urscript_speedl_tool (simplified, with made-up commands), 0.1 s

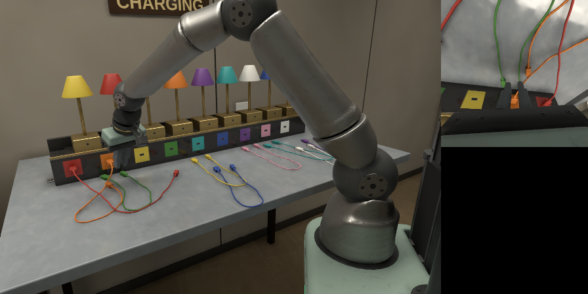R -300 306 793, -32 91 28, -67 0 -75, 13. Base. Camera 377, -1 32 95, 100 3 0

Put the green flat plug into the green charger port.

speedl(in_tool([0.113, 0.051, 0.062, 0.25, 0.01, 0.53]), a=5)
rq_move(226)
set_base([0.000, 0.000, 0.00])
